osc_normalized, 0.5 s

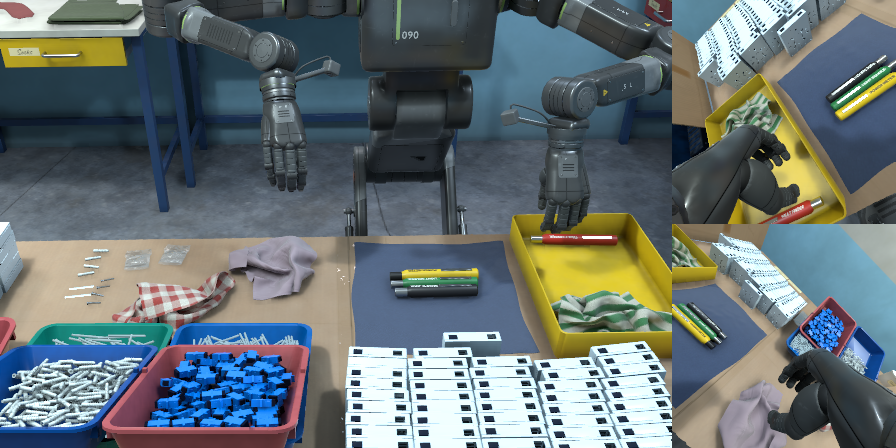R 424 -282 192, 0 0 -100, 99 16 0, 40, tips 15 20 125, 21 74 125, 4 75 125, -12 75 122, -27 77 109. L 448 179 116, -37 -1 -93, -93 0 37, 34, tips 15 -23 124, 21 -72 126, 4 -71 126, -12 -72 122, -28 -74 110. Base. Camera 1562 -225 808, -85 1 -53, 2 100 -1

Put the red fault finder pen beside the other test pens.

[-0.004, 0.005, 0.003, 0.000, 0.000, 0.000, 0.17, 0.000, 0.000, 0.000, 0.000, 0.000, 0.000, 0.000, 0.000, 0.000, 0.000, 0.000, 0.000, 0.000, 0.000, 0.000, -0.250, 0.464, -0.083, 0.000, 0.000, 0.000, 0.29, 0.000, 0.000, 0.000, 0.000, 0.000, 0.000, 0.000, 0.000, 0.000, 0.000, 0.000, 0.000, 0.000, 0.000, 0.000, 0.000, 0.000, 0.000]
